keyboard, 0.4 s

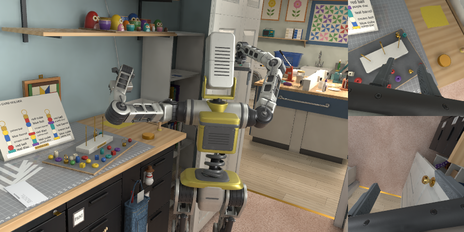R 408 325 1891, 0 100 0, -100 0 1, 110. L -279 413 1648, -30 78 55, 87 0 48, 47. Base. Camera 719, 2 29 96, 100 -7 0

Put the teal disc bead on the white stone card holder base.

L> a20 f10 s9 i2 q14 j1
